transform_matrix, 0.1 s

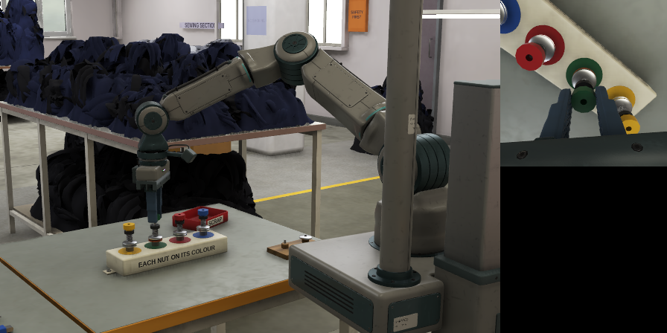R 498 379 932, 1 -1 -100, -81 59 -1, 24. Base. Camera -987 896 1373, 87 -45 -21, -46 -89 0
matrix: -0.588 -0.809 0.006 0.498 -0.809 0.588 -0.006 0.379 0.001 -0.009 -1.000 0.932; gripper: 0.024
base: 0.000 0.000 0.000

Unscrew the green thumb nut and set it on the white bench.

matrix: -0.679 -0.734 0.005 0.497 -0.734 0.679 -0.007 0.379 0.001 -0.009 -1.000 0.940; gripper: 0.000
